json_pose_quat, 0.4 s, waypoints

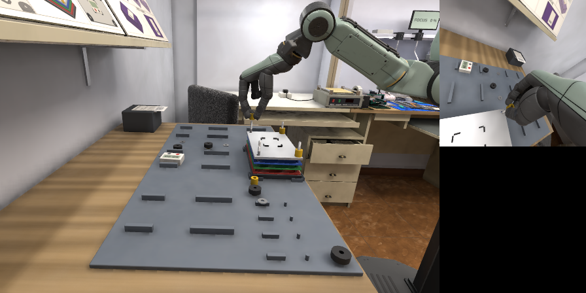R 583 18 122, 4 -1 -100, 87 -50 4, 4, tips 20 44 148, 31 66 150, 8 68 150, -13 51 68. Base. Camera 569 716 281, 14 -92 -36, -99 -16 3
{"arm": {"position": [0.583, 0.018, 0.122], "rotation": [0.013, 0.866, 0.500, 0.016], "gripper": 0.004, "thumb": [0.020, 0.044, 0.148], "index": [0.031, 0.066, 0.150], "middle": [0.008, 0.068, 0.150], "ring": [-0.013, 0.051, 0.068]}, "base": [0.000, 0.000, 0.000]}

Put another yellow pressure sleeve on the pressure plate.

{"arm": {"position": [0.584, 0.019, 0.115], "rotation": [0.015, 0.866, 0.500, 0.012], "gripper": 0.000, "thumb": [0.021, 0.058, 0.144], "index": [0.030, 0.059, 0.148], "middle": [0.008, 0.061, 0.147]}}
